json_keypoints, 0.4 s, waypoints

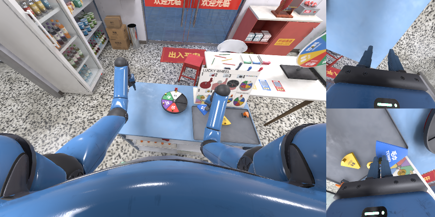R 485 -346 116, 7 -3 -100, 59 81 2, 10. L 652 224 165, 0 0 -100, -23 97 0, 44. Base. Camera 97 -2 809, 50 -2 -87, -3 -100 0
{"right": {"points": [477.1, -343.1, 235.3, 476.1, -358.7, 115.4, 494.2, -334.1, 115.9]}, "left": {"points": [652.2, 223.9, 284.6, 645.0, 255.1, 164.5, 659.7, 192.4, 164.6]}, "base": [0.0, 0.0, 0.000]}

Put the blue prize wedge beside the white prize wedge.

{"right": {"points": [566.3, -267.2, 235.7, 564.7, -277.1, 115.7, 567.9, -257.3, 115.7]}, "left": {"points": [652.3, 224.0, 284.4, 645.0, 255.0, 164.4, 659.7, 192.4, 164.5]}, "base": [0.1, -0.2, 0.000]}
